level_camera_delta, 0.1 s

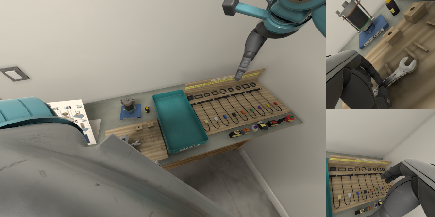R 225 205 310, 0 100 0, 55 0 84, 96, tips 15 -12 123, 21 106 124, 4 106 125. L -217 763 287, -1 100 1, 28 1 -96, 2, tips 18 -34 106, 18 -58 108, 7 -44 66. Base. Camera 781, 0 79 61, 100 0 0

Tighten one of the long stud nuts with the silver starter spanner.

R500500500 L500509505500500500498t501497499i500503499m500500500 B500500500
